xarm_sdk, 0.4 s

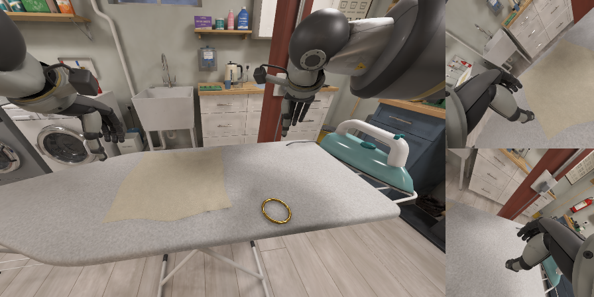R 687 -226 1042, 1 -2 -100, 87 -50 2, 53, tips 12 7 105, 18 72 105, 3 72 105, -10 73 102, -23 74 91. L 643 176 1045, 0 0 -100, -100 2 0, 53, tips 13 -6 105, 18 -72 105, 3 -72 105, -10 -72 102, -23 -74 92. Camera 354 -13 1201, 84 -12 -53, -14 -99 0
right.set_servo_cartesian([687.4, -225.8, 1041.6, 178.9, 0.7, 59.9])
right.set_gripper_position(555)
right.move_thumb(12.1, 6.8, 104.7)
right.move_index(17.8, 72.0, 105.5)
right.move_middle(3.0, 72.1, 105.0)
right.move_ring(-10.0, 72.6, 102.5)
right.move_little(-23.4, 74.0, 91.3)
left.set_servo_cartesian([642.7, 175.8, 1044.7, 179.8, 0.0, -91.0])
left.set_gripper_position(559)
left.move_thumb(12.6, -6.4, 104.8)
left.move_index(17.6, -71.7, 105.3)
left.move_middle(3.4, -72.3, 105.3)
left.move_ring(-10.4, -72.5, 102.1)
left.move_little(-23.1, -73.9, 92.1)

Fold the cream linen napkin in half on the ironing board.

right.set_servo_cartesian([678.2, -124.1, 1017.4, 179.5, 0.2, 76.3])
right.move_thumb(12.2, 6.9, 104.7)
right.move_index(17.8, 71.9, 105.5)
right.move_middle(3.0, 71.3, 105.4)
right.move_ring(-10.0, 72.7, 102.5)
right.move_little(-23.5, 74.0, 91.3)
left.set_servo_cartesian([666.7, 192.2, 1014.1, 179.8, 0.0, -91.5])
left.set_gripper_position(561)
left.move_thumb(12.7, -6.2, 104.8)
left.move_index(17.6, -71.4, 104.8)
left.move_middle(3.4, -72.4, 105.3)
left.move_ring(-10.4, -72.6, 102.2)
left.move_little(-23.4, -73.6, 92.0)
